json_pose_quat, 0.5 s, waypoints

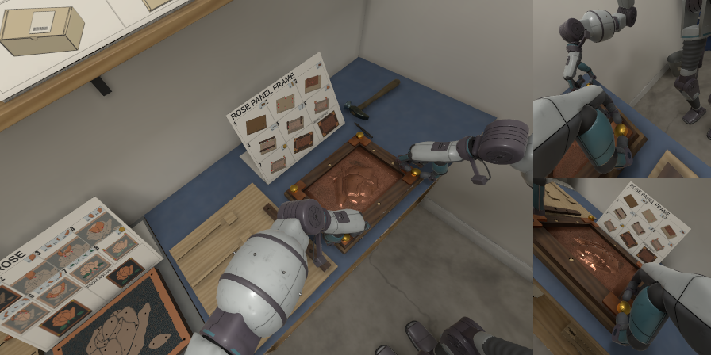R 527 -219 846, 5 0 -100, 93 36 5, 14, tips 24 33 133, 26 82 135, 9 54 86. L 488 106 847, -2 -3 -100, 21 98 -4, 15, tips 24 -33 133, 26 -83 135, 9 -54 85. Base. Camera 341 328 1607, 52 -16 -84, -52 -84 -16
{"right": {"position": [0.527, -0.219, 0.846], "rotation": [0.023, 0.564, 0.825, 0.014], "gripper": 0.014, "thumb": [0.024, 0.033, 0.133], "index": [0.026, 0.082, 0.135], "middle": [0.009, 0.054, 0.086]}, "left": {"position": [0.488, 0.106, 0.847], "rotation": [0.007, -0.108, -0.994, 0.017], "gripper": 0.015, "thumb": [0.024, -0.033, 0.133], "index": [0.026, -0.083, 0.135], "middle": [0.009, -0.054, 0.085]}, "base": [0.000, 0.000, 0.000]}

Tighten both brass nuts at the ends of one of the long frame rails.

{"right": {"position": [0.529, -0.218, 0.848], "rotation": [0.010, 0.278, 0.960, 0.025], "index": [0.026, 0.083, 0.136], "middle": [0.009, 0.054, 0.092]}, "left": {"position": [0.488, 0.108, 0.847], "rotation": [-0.006, 0.206, -0.978, 0.025], "gripper": 0.014, "index": [0.025, -0.083, 0.135], "middle": [0.009, -0.054, 0.092]}}
